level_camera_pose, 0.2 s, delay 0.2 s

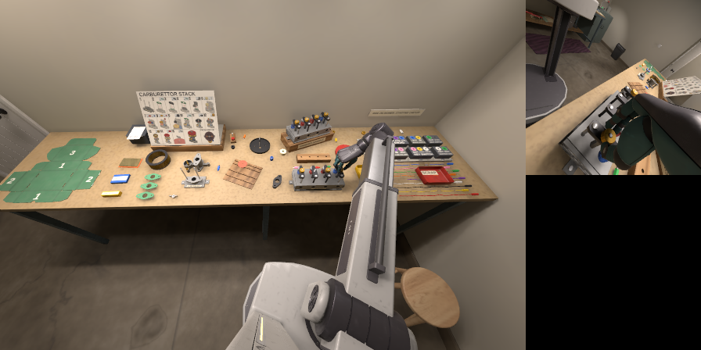R 397 705 537, -1 100 -1, -98 -1 -20, 21, tips 15 27 122, 24 62 123, 6 64 123, -9 32 78, -18 32 71. Base. Camera 1679, 0 82 58, 100 0 0
R599676384499600499402499480021t500500500i500500500m500500500r500500500l500500500 B500500500

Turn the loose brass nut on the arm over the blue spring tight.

R599676384499600500410500544003t501517495i499493498m500491497r500499495l502499495
